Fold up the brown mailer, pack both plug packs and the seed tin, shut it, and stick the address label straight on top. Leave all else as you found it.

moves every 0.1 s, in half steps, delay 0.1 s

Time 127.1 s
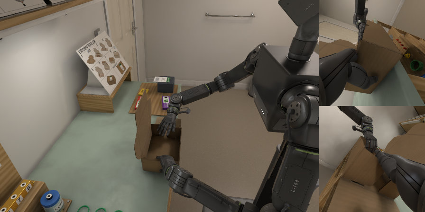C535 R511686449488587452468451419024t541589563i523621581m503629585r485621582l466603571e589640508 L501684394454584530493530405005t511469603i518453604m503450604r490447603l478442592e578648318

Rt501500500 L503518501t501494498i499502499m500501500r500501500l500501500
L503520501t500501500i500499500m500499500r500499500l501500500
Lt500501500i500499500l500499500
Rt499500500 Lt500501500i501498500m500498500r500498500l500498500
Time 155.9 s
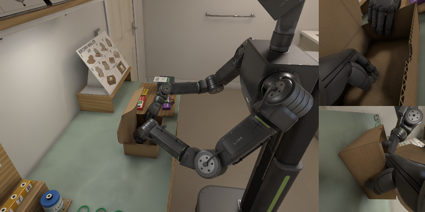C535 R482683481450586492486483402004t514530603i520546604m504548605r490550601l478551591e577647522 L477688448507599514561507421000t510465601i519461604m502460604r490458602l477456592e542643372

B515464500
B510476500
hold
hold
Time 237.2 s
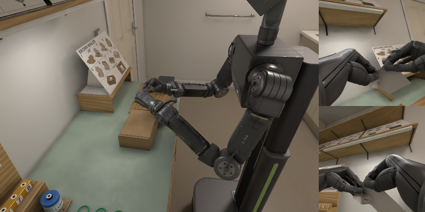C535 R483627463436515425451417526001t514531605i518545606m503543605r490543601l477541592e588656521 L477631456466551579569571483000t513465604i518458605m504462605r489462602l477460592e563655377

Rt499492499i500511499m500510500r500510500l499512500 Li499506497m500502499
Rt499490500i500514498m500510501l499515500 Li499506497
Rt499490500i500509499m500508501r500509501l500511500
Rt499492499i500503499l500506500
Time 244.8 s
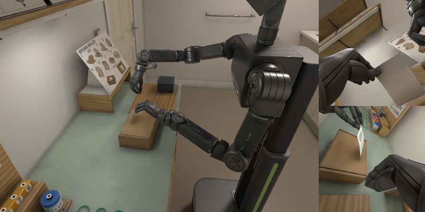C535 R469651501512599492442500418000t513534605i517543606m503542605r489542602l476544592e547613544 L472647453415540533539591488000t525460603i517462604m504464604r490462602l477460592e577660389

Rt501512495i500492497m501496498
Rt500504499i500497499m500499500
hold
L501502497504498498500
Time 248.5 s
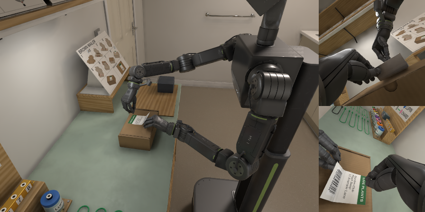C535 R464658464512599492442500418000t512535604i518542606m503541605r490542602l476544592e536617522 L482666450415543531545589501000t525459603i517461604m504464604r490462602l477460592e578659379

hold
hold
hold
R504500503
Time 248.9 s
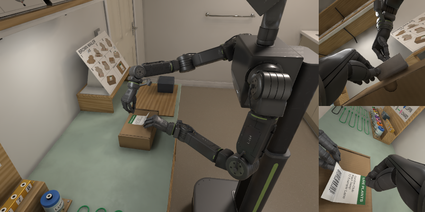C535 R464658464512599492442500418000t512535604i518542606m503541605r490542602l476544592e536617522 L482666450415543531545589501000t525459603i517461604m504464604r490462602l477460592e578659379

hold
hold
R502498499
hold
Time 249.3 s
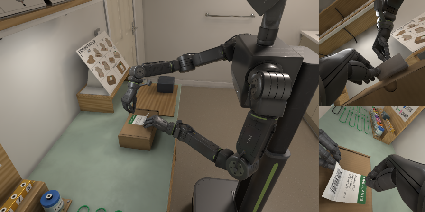C535 R464658464512599492442500418000t512535604i518542606m503541605r490542602l476544592e536617522 L482666450415543531545589501000t525459603i517461604m504464604r490462602l477460592e578659379

Lt488499500i501501500
Lt489500500i500501500
Lt490500499i499501500
Lt490496498i499502499
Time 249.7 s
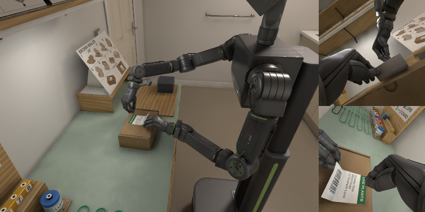C535 R464658464512599492442500418000t512535604i518542606m503541605r490542602l476544592e536617522 L482666450415543531545589501000t525459603i517461604m504464604r490462602l477460592e578659379

L504498503500496500500t490496498i500502499
L506496506500492500500
L508496510500490500500t489495499i501502499
R503498501 L508494510500488500500
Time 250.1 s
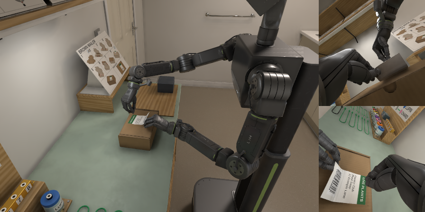C535 R464658464512599492442500418000t512535604i518542606m503541605r490542602l476544592e536617522 L482665450414543528545589503000t524460603i517462604m504464604r490462602l477460592e579660382

L507496508500490500500t489496499
Lt489495499
hold
hold
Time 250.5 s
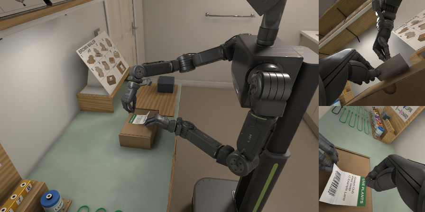C535 R464658464512599492442500418000t512535604i518542606m503541605r490542602l476544592e536617522 L483665451413543524545589505000t525460604i517462604m504464604r490462602l477460592e580660384

R500532504500498500500
R499562510500496500500e501514486
R500570509
R502554504
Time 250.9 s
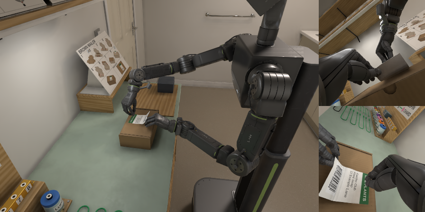C535 R463664465512599492443500418000t512535604i518542606m503541605r490542602l476544592e536618521 L483665451413543524545589505000t525460604i517462604m504464604r490462602l477460592e580660384

R512530498
R522514495
R531510494t501506498i499496498
R533508493t502511496i499493497m500499500 Lt489494498i500503499
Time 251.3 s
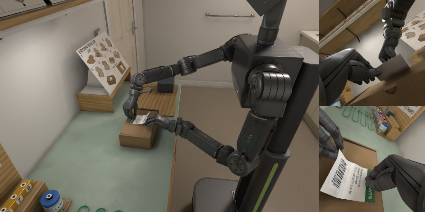C535 R465669465511599492444500417000t512535604i518542606m503539604r490541602l476544592e537621520 L483665451413543524545589505000t525460604i517462604m504464604r490462602l477460592e580660384

R535506492t502514494i499491496m500498499 L500498500t489492497m500501500
R535506492i499491497 Lt489495498i500502499
R535506492 Lt489494498i500503499
R533506493 Lt489496499i500502499
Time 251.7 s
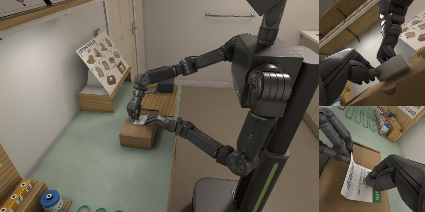C535 R470669464511599492444500417000t512537603i518542606m503539604r490541601l476544592e540623524 L483665451413543524545589505000t525460603i517462604m504465604r490462602l477460592e580661385

R524506494 Lm500499500
hold
Lt489494498i500503499
R506506499 Lt489494498
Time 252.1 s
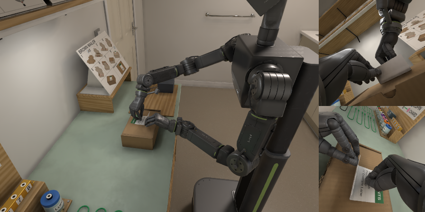C535 R473669463511599492444500417000t512537603i518542605m503539604r490540601l476544592e542624527 L483665451413543524545589505000t525461604i517462604m504464604r490462602l477460592e580661385

hold
hold
hold
hold
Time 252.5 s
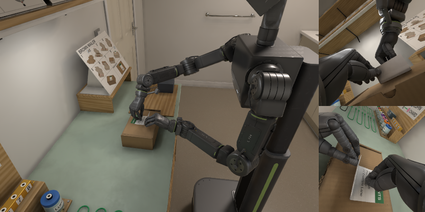C535 R473669463511599492444500417000t512537603i518542605m503539604r490540601l476544592e542624527 L483665451413543524545589505000t525460604i517462604m504464604r490462602l477460592e580661385

Lt489498499i499500500
Lt489499499
Lt490499499i499500500
hold
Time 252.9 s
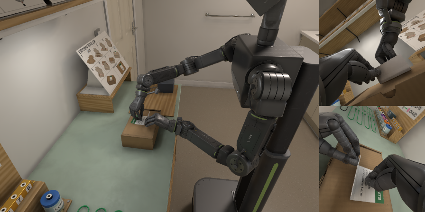C535 R473669463511599492444500417000t512537603i518542605m503540604r490541601l476544592e542624527 L483665451413543524545589505000t524460603i516462604m504464604r490462602l477460592e580661385

Lt491499499i499499500
hold
Lt492499499
Lt492499499i499498501
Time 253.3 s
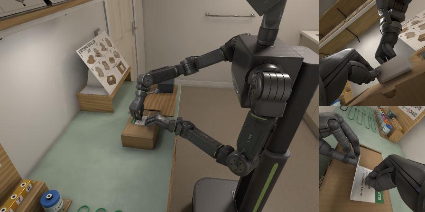C535 R473669463511599492444500417000t512537603i518542605m503539604r490541601l476544592e542624527 L483665451413543524545589505000t524461603i515463604m504464604r490462602l477460592e580661385

Lt493499499i499497501
Lt493500499i499495501m500496500r500496500l500496500
Lt495501500i499495502
L509500500t495505501i499493502m500494501r500494500l500495500
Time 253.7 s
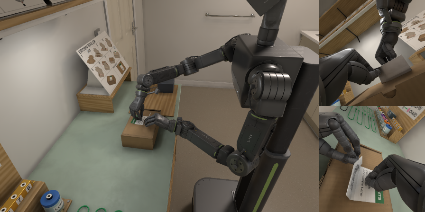C535 R473669463511599492444500417000t512537603i517542605m503539604r490540601l476544592e542624527 L483665451413543524545589505000t523461601i515462604m504461604r490459602l477458592e580661385

L518502499t495511501i498488503m500491501r500491500l499492500
L524502498t494515501i498485503m500489501r500491500l501494500
L526502497t497513501m500493500r500493500l500494500
L526504497t497506501i499492501m500495500r500496500l500495500
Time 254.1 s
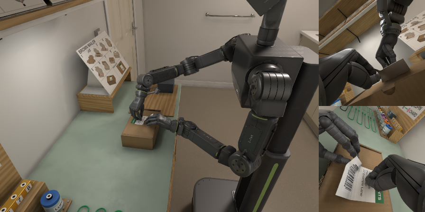C535 R473669463511599492444500417000t512537603i517542605m503539604r490540601l476544592e542624527 L485665451413543524545589505009t518472602i513450607m504451605r490451602l477451592e582661384

L523504496t497502501
L523506496t497499501i499497500
L523508496
L525506496501500497500t498499500i500498500m500501500
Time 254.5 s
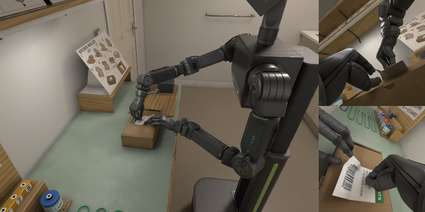C535 R473669463511599492444500417000t512537603i517542605m503539604r490540601l476544592e542624527 L490666451413543524545589505016t515475604i512445607m503447605r490448602l477447592e584661382

L527502495500500496500i500499500
L527500495499500494500t499499500
L527500495499500494500t499499501
L525500496499500494500
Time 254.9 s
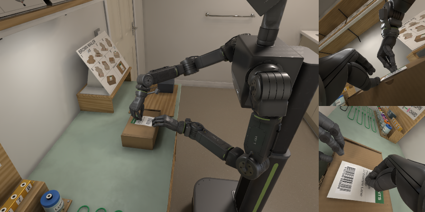C535 R473669463511599492444500417000t512537603i517542605m503539604r490540601l476544592e542624527 L495667450415546524548587505015t514474604i513445607m503448605r490448602l477447592e589660381

L525500496499500494500
hold
hold
hold
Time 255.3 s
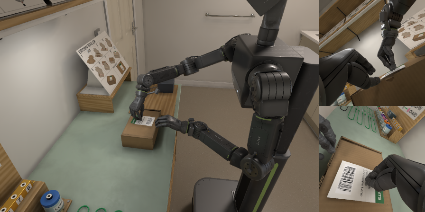C535 R473669463511599492444500417000t512537603i517542605m503539604r490540601l476544592e542624527 L498667449416549524551586504015t513473604i513445607m503448605r490448602l477447592e592660380

hold
L509504495488504491500
L516510491476508486500
L517516489471510484500t499500500
L513520491474508487500e523496496
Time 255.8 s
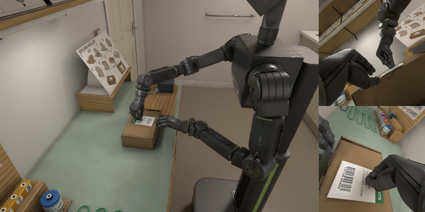C535 R473669463511599492444500417000t512537603i517542605m503539604r490540601l476544592e542624527 L499669449420555522556583495014t513473605i513445607m503448605r490448602l477447592e595660379

L508528493484504491500
L504534498
L500536500
R506506499 L498534501
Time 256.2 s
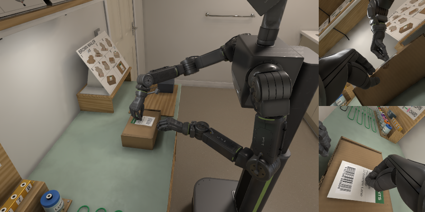C535 R473669463511599492444500417000t512537603i517542605m503539604r490540601l476544592e542624526 L500673447423561518560579486014t513473604i513445607m503448605r490448602l477447592e597659379

R516506496 L494526501
R528506494 L492518502
R538506491 L494508501
R540506490
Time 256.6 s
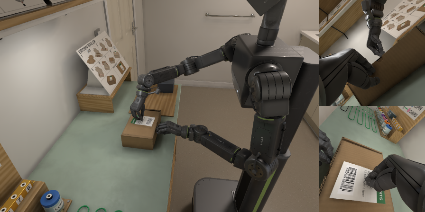C535 R475669462511599492444500417000t512537603i517542605m503539603r490541601l476544592e544625528 L499678448423561518560579486014t513473604i513446607m503448605r490448602l477447592e595660380

R540504490 Li500499500
R539504488 Li500500499
R540504490 Li501500499
R538504491 Li500499500
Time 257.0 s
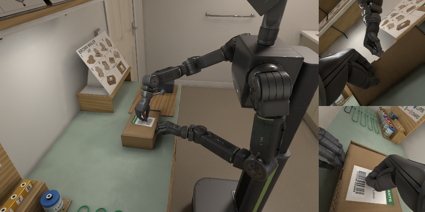C535 R481669461511599492444500417000t512537603i517542605m503540604r490541601l476544592e546626531 L499679448423561518560579486014t513473604i513446606m503448605r490448602l477447592e595660380

R528502494 L502500499i499498501
R516502496
Rt502508497i499494497m501499500
Rt501500500i500498499m501501501 Li500499500
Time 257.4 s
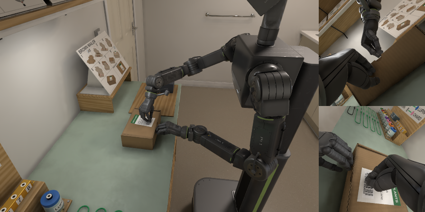C535 R486670460511599492444500417000t512537603i517542605m503540604r490541602l476544592e548627532 L499679448423561518560579486014t513473605i513446607m503448605r490448602l477447592e595660380

Rm500501501
R505502497 Li501500499
R516502496t500502499 Li500499500
R523500492 Li499499501
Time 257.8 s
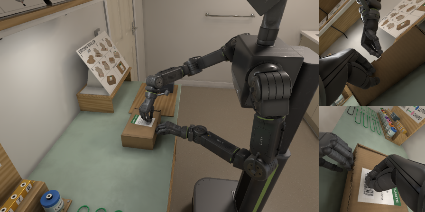C535 R486670460511599492444500417000t512535604i518542605m503539604r490541602l476544592e548627532 L499679448423561518560579486014t513473605i513446606m503448605r490448602l477447592e595660380

R507486487
R482472485
R453470489 Li500498500
R434482495 Li499497501
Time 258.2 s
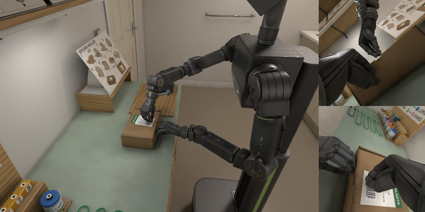C535 R487668458512599492444500417000t512535603i518542605m503540605r490542602l476544592e547627532 L499679448423561518560579486014t513473605i513446607m503448605r490448602l477447592e595660380

R425492500 Li499498500
R424496503
R428502505 Li500498500
R436510503 Li500498500
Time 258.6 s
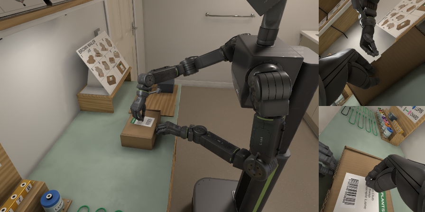C535 R472666458513599492444500417000t512535603i518542605m503540605r490542602l476544592e539622522 L499679448423561518560579486013t513473605i513447607m503449605r490448602l477447592e595660380

R454518503
R476526502 Li500498500
R506520499
R533510493e515512524
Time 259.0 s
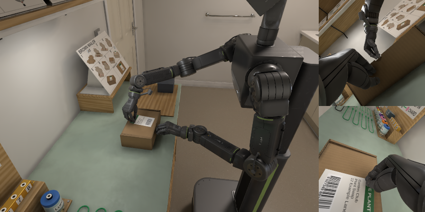C535 R465669458512599492444500417000t512535604i518542605m503539604r490542602l476544592e536621516 L499679448423561518560579486013t513473605i513448607m503449605r490448602l477447592e595660380

R552508490e522516536
R558508489e523516538
R559506486
R559506486
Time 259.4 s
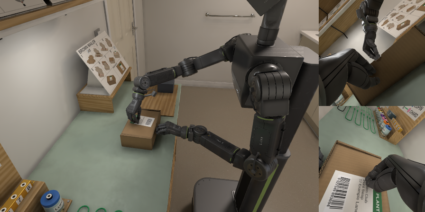C535 R472669456511599492444500417000t512535604i518542605m503539604r490541602l476544592e540624523 L499679448423561518560579486013t513473605i513448607m503449605r490448602l477447592e595660380

R560506485
R560504485
R560504485
R557502492
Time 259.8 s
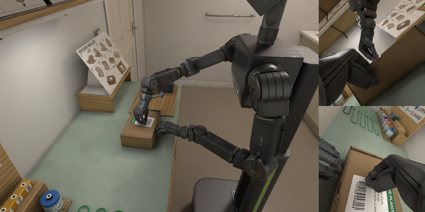C535 R482669454511599493444500417000t512535604i518542605m503540604r490541602l476544592e544626527 L499679448423561518560579486013t513473605i513448607m503449605r490448602l477447592e595660380

R544490517
R525476546
R490474558
R460480556
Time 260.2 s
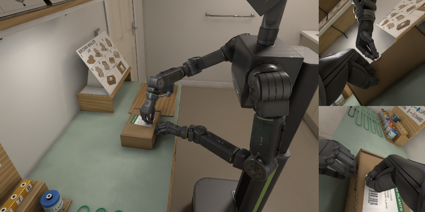C535 R488668456511599492443500418000t512535603i518542605m503541605r490542602l476544592e547626532 L499679448423561518560579486013t513473605i513448607m503449605r490448602l477447592e595660380

R436490546
R425494541
R423500535
R429508532
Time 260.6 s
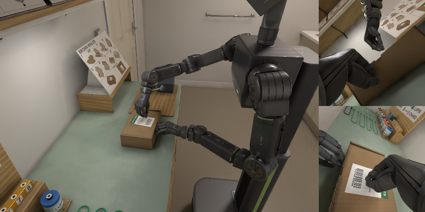C535 R476666466512599492444500417000t512535603i518542605m503541605r490542602l476544592e543622531 L499679448423561518560579486013t513473605i513448607m503449605r490448602l477447592e595660380

R446518523
R470526512
R504522500
R532512492
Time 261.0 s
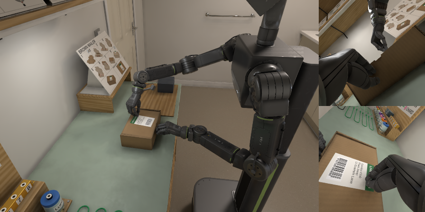C535 R467669470512599492444500417000t512535603i518542605m503540604r490542602l476544592e540622526 L499679448423561518560579486013t513473605i513448607m503449605r490448602l477447592e595660380

R551508488
R559508486e528512535
R559506486
R560506485
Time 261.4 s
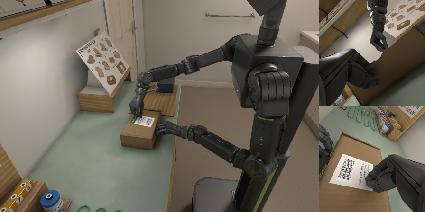C535 R474669469511599492444500417000t512535604i518542605m503540604r490541602l476544592e544623530 L499679448423561518560579486013t513473605i513448607m503449605r490448602l477447592e595660380

R560506485
R560506485
R560504485t501503499
R558502484
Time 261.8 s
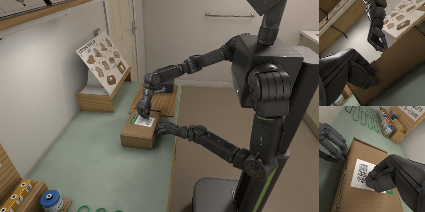C535 R483669466511599492443500418000t512535604i518542605m503540604r490541602l476544592e548625535 L499679448423561518560579486013t513473605i513448607m503449605r490448602l477447592e595660380

R542488489
R526474493
R511460496
R506458499
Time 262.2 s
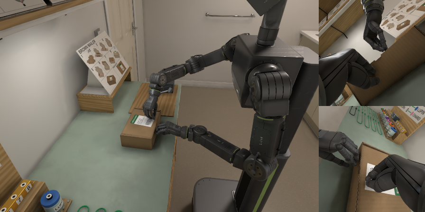C535 R491667464511599492443500418000t512535603i518542605m503541605r490542602l476544592e551625539 L499679448423561518560579486013t513473605i513448607m503449605r490448602l477447592e595660380

R504470498
hold
hold
hold
